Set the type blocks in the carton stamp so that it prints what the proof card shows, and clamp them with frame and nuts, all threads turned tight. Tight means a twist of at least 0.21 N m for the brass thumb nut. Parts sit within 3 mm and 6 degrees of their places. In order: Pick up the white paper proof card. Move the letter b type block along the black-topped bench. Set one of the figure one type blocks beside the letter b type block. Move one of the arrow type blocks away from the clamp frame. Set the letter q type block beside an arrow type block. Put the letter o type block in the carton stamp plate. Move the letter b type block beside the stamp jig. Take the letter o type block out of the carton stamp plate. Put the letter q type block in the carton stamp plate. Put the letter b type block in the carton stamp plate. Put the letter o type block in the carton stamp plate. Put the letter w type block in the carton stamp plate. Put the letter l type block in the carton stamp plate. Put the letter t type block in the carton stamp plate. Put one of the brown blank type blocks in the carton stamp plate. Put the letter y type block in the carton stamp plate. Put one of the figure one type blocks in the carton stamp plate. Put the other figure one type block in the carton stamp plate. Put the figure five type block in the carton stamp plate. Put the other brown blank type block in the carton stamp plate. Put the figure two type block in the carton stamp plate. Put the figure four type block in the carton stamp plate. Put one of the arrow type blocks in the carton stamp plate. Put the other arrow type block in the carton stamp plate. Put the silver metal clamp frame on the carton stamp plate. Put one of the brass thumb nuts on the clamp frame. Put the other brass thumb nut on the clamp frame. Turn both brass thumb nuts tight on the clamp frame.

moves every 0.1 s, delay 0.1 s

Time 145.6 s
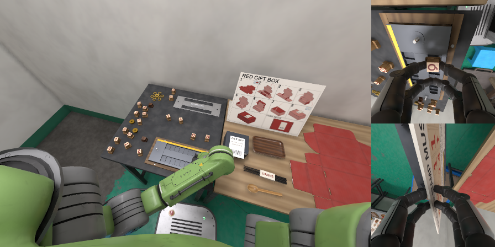C555 R660608193534593485501516599000t518493645i518507646m482507646r482494646e582599222 L509665303475594525470517406018t519516647i518482647m482494643r482506643e456613254 E508555

hold
L497504501500501500500
L496507501
L497506499500501500500
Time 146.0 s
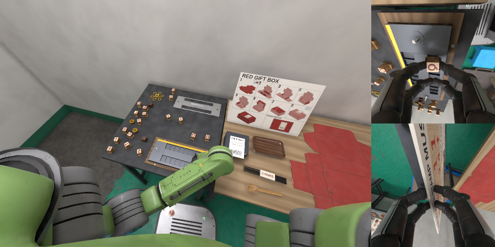C555 R660608193534593485501516599000t518493645i518507646m482507646r482494646e582599222 L508667304475594525469517407018t519516647i518482647m482494643r482506643e455614253 E508555

L499504497500501499500
L498504498499501494500
L495503500496501490500
L494504502490500488500
